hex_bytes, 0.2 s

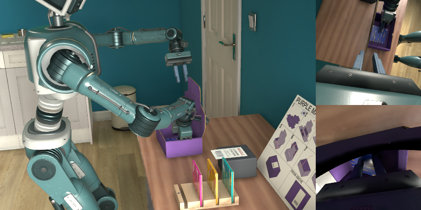R 62 733 1668, -8 90 42, 17 43 -89, 31. L 82 524 1879, 12 86 -49, -98 3 -20, 26. Base. Camera 1520, -2 32 95, 100 5 0

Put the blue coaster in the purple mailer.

7FF8048037F97F8808BC1800800800800800800C40800800800
